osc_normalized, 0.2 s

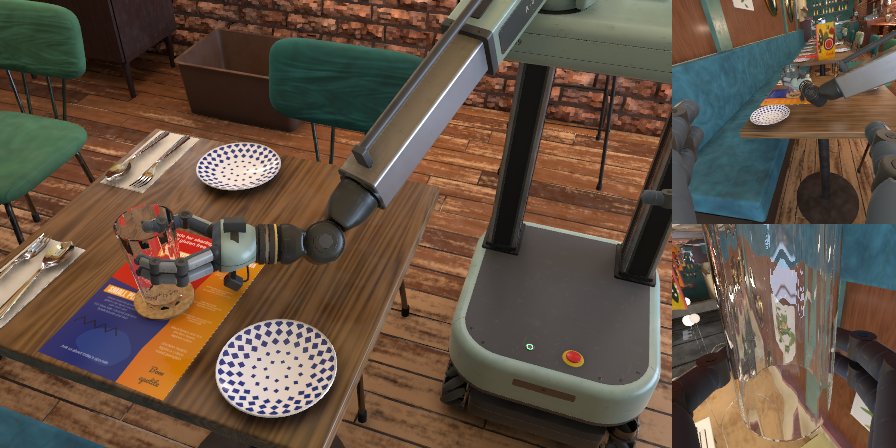R 745 -599 106, 50 -86 13, 86 50 0, 67, tips 0 -43 145, 12 39 147, -12 42 147. L 626 41 233, 22 -97 -7, -96 -20 -21, 126, tips 0 75 145, 12 -74 147, -12 -74 147. Camera 1268 -106 687, -72 -29 -63, -36 93 -2

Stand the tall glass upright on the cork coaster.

[-0.006, 0.003, -0.005, 0.000, 0.000, 0.000, -0.11, 0.000, -0.072, 0.001, 0.000, 0.066, 0.002, 0.000, 0.065, 0.000, 0.000, 0.000, 0.000, 0.000, 0.000, 0.000, -1.00, 0.000, 0.000, 0.000, 0.000, 0.000, 0.000, 0.000, 0.000, 0.000]
